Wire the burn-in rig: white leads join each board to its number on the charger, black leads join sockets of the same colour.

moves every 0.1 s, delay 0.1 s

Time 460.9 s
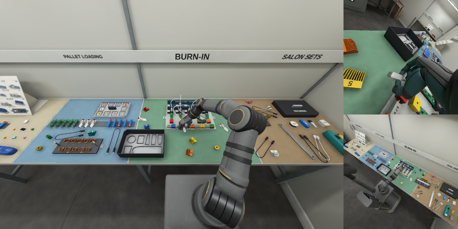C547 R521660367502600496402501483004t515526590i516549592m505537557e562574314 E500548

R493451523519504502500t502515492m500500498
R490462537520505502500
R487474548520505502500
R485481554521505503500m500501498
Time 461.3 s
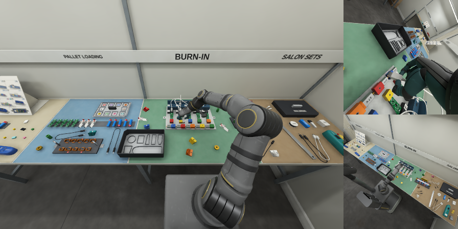C547 R519644377500598520401503489004t515526590i516550592m505537555e561564305 E500548

R484486556521505503500
R484488557521505502500
R484489557521505502500
R484489557520505502500
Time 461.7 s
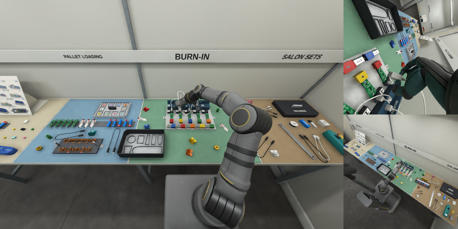C547 R513638398500590543400502495005t515526590i516550592m505538553e560568309 E500548

R484491558517504502500
R484496558514503501500
R485510554
R486525548
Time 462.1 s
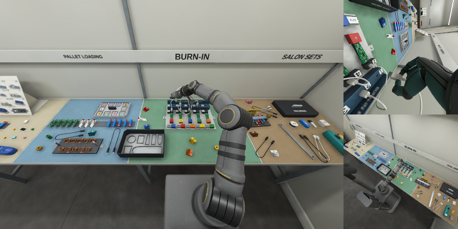C547 R507635419500580560400501500005t515526590i516550592m505538553e555577318 E500548

R490539534
R493545522
R494540510
R494531504
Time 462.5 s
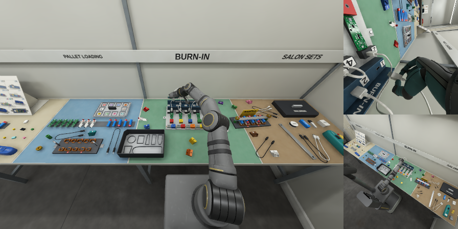C547 R504648430500579561400500500005t515526590i516550592m505538553e546595328 E500548

R493520501
R494512500
R495506500
hold
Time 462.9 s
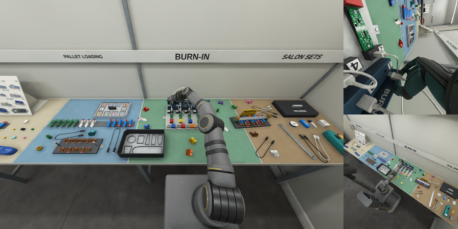C547 R501655431501579561400501500005t515526590i516550592m505538553e544601329 E500548

hold
hold
hold
R500501498505501501500
R500501496510501501500
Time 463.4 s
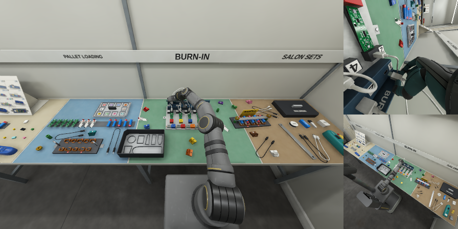C547 R501655431501579562400501500005t515526590i516550592m505538553e543601330 E500548

R500501493514501501500
R500501493515500500500
R499501493514500500500
R499502494513500500500
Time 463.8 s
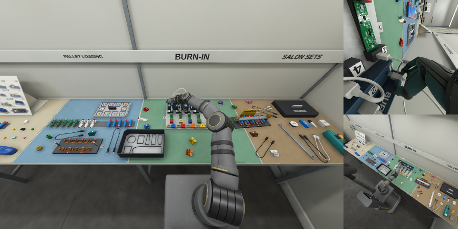C547 R500655429501568574400500501005t515526590i516550592m505538553e552596328 E500548

R500502496509500501500
R500502498
hold
hold
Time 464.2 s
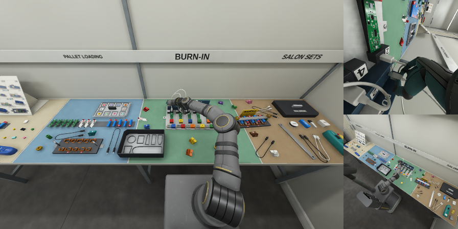C547 R500656428500560580400499501005t515526590i516550592m505538553e558598326 E500548

R501500500
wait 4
R501499499
hold
hold
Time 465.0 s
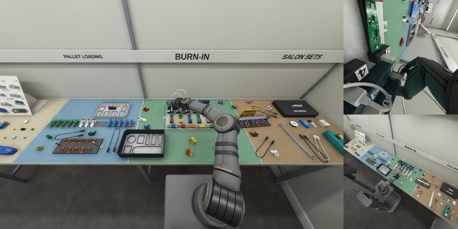C547 R500656428500560580400499501005t515526590i516550592m505538553e559598326 E500548

hold
R501499500503502501500
R502499500505504502500
R502500500505504503500t502514493i503486491
R501501500
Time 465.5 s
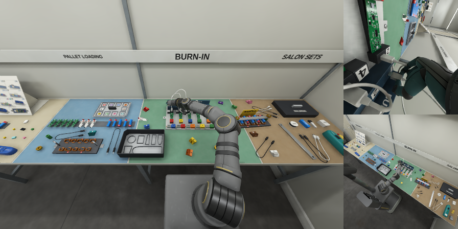C547 R501656428501558582400498503005t515526590i516550592m505538553e560599326 E500548

R501502500501502501500i503486492
R501503500500503501500
R501504500500504502500
R501505500500504503500
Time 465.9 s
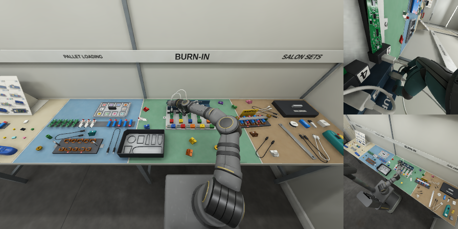C547 R501656428503556583400496506005t515526590i515550592m505538553e562601326 E500548

R501506500500504503500
R501506500500504502500
Rt503513494
R501505500
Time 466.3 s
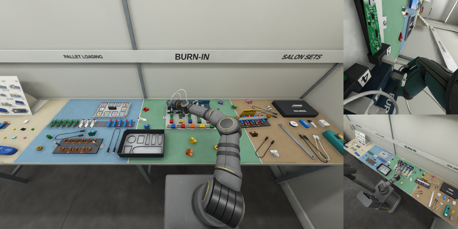C547 R501657429505556583401492512004t513527590i515550592m505538553e563602326 E500548

hold
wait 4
R500503500t503514493i503485491
R500501500t504515492
R500499500i504484490
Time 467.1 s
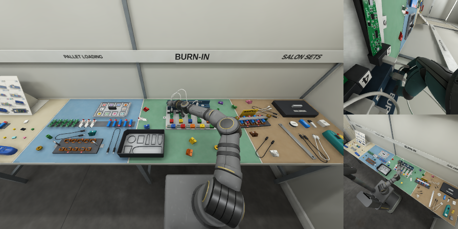C547 R501657429506556583401492513004t512527590i515550592m505538553e563602326 E500548

R500498500i503484490
R500497500
R500495500
R501495500
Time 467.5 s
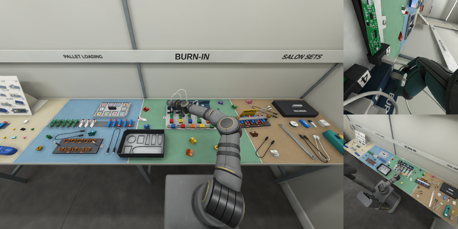C547 R501657428506556583401492513004t514527590i515549592m505538553e563602326 E500548

R501495500
R501497500
R500497500
hold
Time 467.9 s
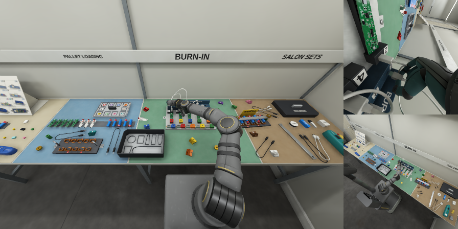C547 R501655428506556583401492513004t514526590i515549592m505538553e563600326 E500548

hold
hold
R500501500504496497500
R499502501508493495500
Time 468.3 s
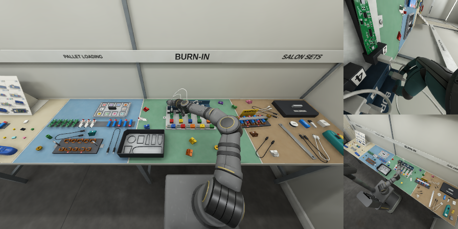C547 R501655428506556583401492512004t514526590i515549592m505538553e563600326 E500548

R500503501507493495500
hold
hold
hold
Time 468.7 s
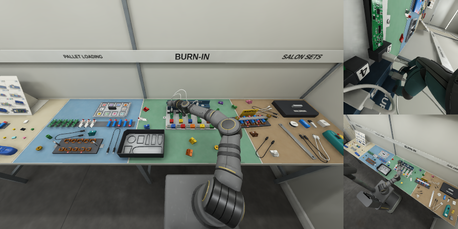C547 R501656429503550587400497505004t514526590i515549592m505538553e564604325 E500548

R500500500
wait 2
R500501500501500501500
R500501501501500502500t502515493i503486491
R501502501501500503500t502514493i503486492
R501502500
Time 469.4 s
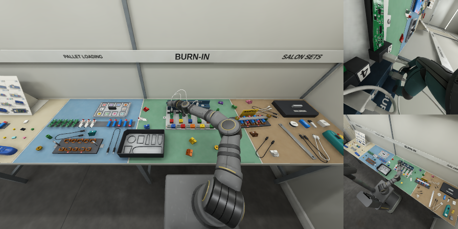C547 R500656429502549587400496505004t514526590i515549592m505538553e565606325 E500548

R501504500500502502500
R500503500500503501500i503487492
R500504500500504502500
R500505500500505502500
